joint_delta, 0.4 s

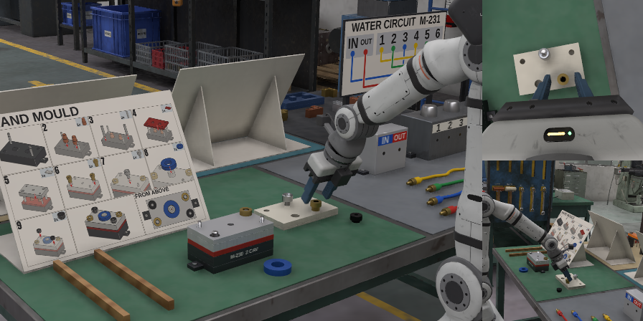R joints 9 -3 129 0 23 0, 506 -69 52, 51 -8 -86, -15 -99 0, 47. Torso joints 261. Base. Camera -574 1113 624, 71 -63 -30, -66 -75 1

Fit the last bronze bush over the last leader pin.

R501509507501483498500 B500500500
